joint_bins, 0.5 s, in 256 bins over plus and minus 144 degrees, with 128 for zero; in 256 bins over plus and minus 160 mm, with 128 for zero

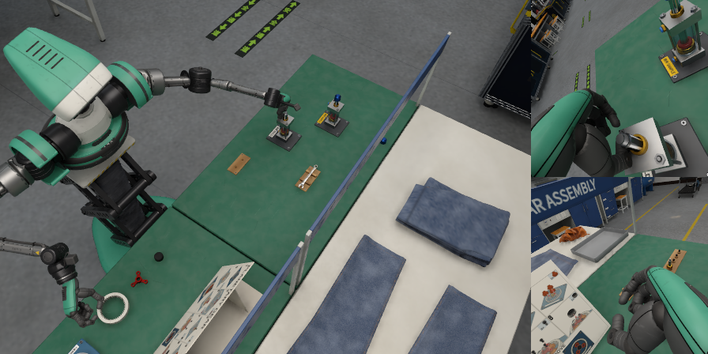R joints 96 95 -90 121 41 -58 127, 532 -442 272, 69 27 -67, 35 -94 -1, 6, tips 17 32 106, 18 62 108, 7 43 74, -9 40 66, -22 39 59. L joints 44 60 -22 70 23 -101 88, 473 635 128, 0 0 -100, 19 -98 0, 7, tips 17 -31 107, 18 -63 108, 6 -43 74, -10 -40 66, -22 -39 59. Torso joints 269. Base. Camera 1123 -467 1574, -30 45 -84, 82 57 2

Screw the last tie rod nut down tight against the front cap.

128 128 128 128 128 128 128 17 128 128 128 128 128 128 128 128 128 128 128 128 128 128 128 128 128 128 128 128 128 128 3 128 129 128 129 134 128 128 128 128 128 128 128 128 128 128 128 128 128 128
